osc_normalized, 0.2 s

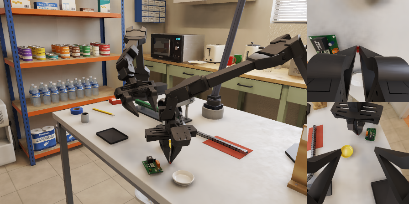R 432 23 978, 7 72 -70, 98 -16 -7, 66. L 450 163 864, -1 2 -100, -87 49 2, 5. Camera 915 603 1256, -63 -71 -31, -75 66 2

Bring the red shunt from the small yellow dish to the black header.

[0.000, 0.000, 0.000, 0.000, 0.000, 0.000, -1.00, -0.008, -0.001, -0.012, 0.001, -0.005, 0.201, 0.97]
